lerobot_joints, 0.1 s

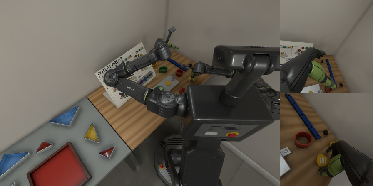R joints 66 18 -83 106 31 -103 100, 471 -25 34, 0 1 -100, 94 -35 0, 41, tips 15 8 125, 15 86 126, 6 44 74, -9 40 66, -21 39 60. L joints 82 62 -48 140 54 -92 134, 452 191 356, 60 -60 -53, -69 -73 4, 96, tips 15 12 123, 21 -106 124, 4 -106 125, -13 -107 122, -28 -104 102. Torso joints 453. Base. Camera -287 291 886, 58 8 -81, 6 -100 -6
{"right_j1.pos": 66.0, "right_j2.pos": 17.7, "right_j3.pos": -82.6, "right_j4.pos": 105.6, "right_j5.pos": 31.1, "right_j6.pos": -103.3, "right_j7.pos": 99.9, "right_grip.pos": 43, "right_thumb_x.pos": 15.4, "right_thumb_y.pos": 8.3, "right_thumb_z.pos": 124.7, "right_index_x.pos": 15.2, "right_index_y.pos": 85.5, "right_index_z.pos": 125.6, "right_middle_x.pos": 6.3, "right_middle_y.pos": 43.7, "right_middle_z.pos": 74.4, "right_ring_x.pos": -9.5, "right_ring_y.pos": 40.4, "right_ring_z.pos": 66.5, "right_little_x.pos": -21.4, "right_little_y.pos": 39.3, "right_little_z.pos": 59.6, "left_j1.pos": 81.8, "left_j2.pos": 62.1, "left_j3.pos": -47.6, "left_j4.pos": 139.9, "left_j5.pos": 54.4, "left_j6.pos": -92.4, "left_j7.pos": 134.5, "left_grip.pos": 100, "left_thumb_x.pos": 15.0, "left_thumb_y.pos": 12.0, "left_thumb_z.pos": 123.1, "left_index_x.pos": 21.1, "left_index_y.pos": -105.6, "left_index_z.pos": 124.2, "left_middle_x.pos": 4.0, "left_middle_y.pos": -106.2, "left_middle_z.pos": 125.3, "left_ring_x.pos": -12.6, "left_ring_y.pos": -106.9, "left_ring_z.pos": 121.5, "left_little_x.pos": -28.2, "left_little_y.pos": -104.4, "left_little_z.pos": 102.2, "t1.pos": 453.4, "forward.pos": 0.0, "left.pos": 0.0, "turn_left.pos": 0.0}

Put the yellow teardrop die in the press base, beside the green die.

{"right_j1.pos": 65.7, "right_j2.pos": 17.7, "right_j3.pos": -82.8, "right_j4.pos": 105.4, "right_j5.pos": 30.7, "right_j6.pos": -103.1, "right_j7.pos": 100.0, "right_grip.pos": 43, "right_thumb_x.pos": 15.3, "right_thumb_y.pos": 8.4, "right_thumb_z.pos": 124.7, "right_index_x.pos": 15.2, "right_index_y.pos": 85.7, "right_index_z.pos": 125.7, "right_middle_x.pos": 6.3, "right_middle_y.pos": 43.9, "right_middle_z.pos": 74.5, "right_ring_x.pos": -9.5, "right_ring_y.pos": 40.4, "right_ring_z.pos": 66.6, "right_little_x.pos": -21.2, "right_little_y.pos": 39.4, "right_little_z.pos": 59.1, "left_j1.pos": 81.8, "left_j2.pos": 62.1, "left_j3.pos": -47.7, "left_j4.pos": 139.9, "left_j5.pos": 54.4, "left_j6.pos": -92.5, "left_j7.pos": 134.5, "left_grip.pos": 100, "left_thumb_x.pos": 15.0, "left_thumb_y.pos": 12.0, "left_thumb_z.pos": 123.1, "left_index_x.pos": 21.1, "left_index_y.pos": -105.6, "left_index_z.pos": 124.2, "left_middle_x.pos": 4.0, "left_middle_y.pos": -106.2, "left_middle_z.pos": 125.3, "left_ring_x.pos": -12.6, "left_ring_y.pos": -106.9, "left_ring_z.pos": 121.5, "left_little_x.pos": -28.2, "left_little_y.pos": -104.4, "left_little_z.pos": 102.2, "t1.pos": 453.4, "forward.pos": 0.0, "left.pos": -0.1, "turn_left.pos": 0.0}
